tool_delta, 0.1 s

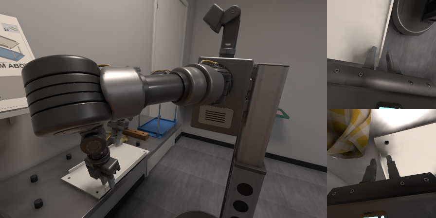R -240 439 816, -11 97 -24, 91 0 -42, 26. L -174 439 496, 11 97 23, 91 0 -42, 26. Base. Camera 487, 2 28 96, 100 -7 0

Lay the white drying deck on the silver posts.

R500499506500500500500 L501500506500500500500 B500500500
